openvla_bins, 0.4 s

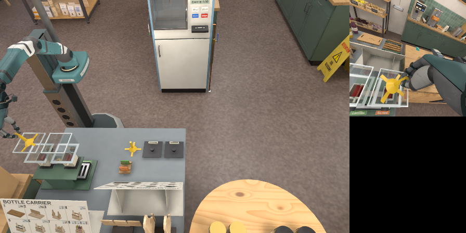R -769 81 1122, 35 62 70, -42 77 -48, 6, tips 15 38 125, 24 59 125, 6 58 126. Base. Camera 2067, -5 -64 -76

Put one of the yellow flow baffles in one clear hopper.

135 147 150 123 97 118 0 128 128 128 128 128 128 128 128 128 128 128 128
